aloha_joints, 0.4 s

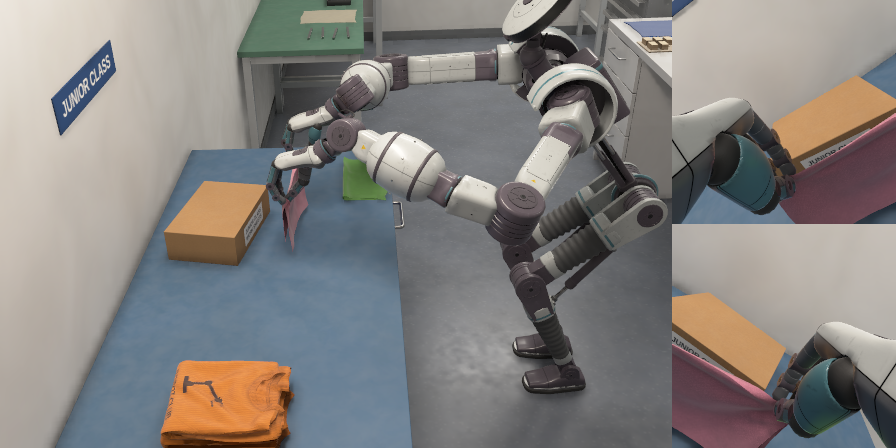R joints 122 6 -78 86 34 -92 77, 863 195 979, 25 -2 -97, 96 -8 26, 0, tips 22 53 151, 30 68 154, 6 67 153. L joints 101 63 -50 96 60 -61 25, 881 423 975, 25 -2 -97, -96 8 -26, 0, tips 23 -51 151, 31 -68 154, 6 -64 152. Torso joints 294. Base. Camera 682 2127 1892, 4 -86 -51, -100 -2 -4
[1.769, 1.096, -0.876, 1.679, 1.044, -1.069, 0.445, 0.00, 0.023, -0.051, 0.151, 0.031, -0.068, 0.154, 0.006, -0.064, 0.152, 2.126, 0.113, -1.356, 1.505, 0.595, -1.610, 1.339, 0.00, 0.022, 0.053, 0.151, 0.030, 0.068, 0.154, 0.006, 0.067, 0.153, 0.294, 0.000, 0.000, 0.000]

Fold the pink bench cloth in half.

[1.794, 1.036, -0.869, 1.535, 1.110, -1.035, 0.286, 0.00, 0.024, -0.070, 0.144, 0.029, -0.053, 0.148, 0.006, -0.061, 0.151, 2.132, 0.046, -1.355, 1.383, 0.576, -1.596, 1.345, 0.00, 0.025, 0.072, 0.143, 0.029, 0.054, 0.148, 0.006, 0.063, 0.150, 0.294, 0.000, 0.000, 0.000]
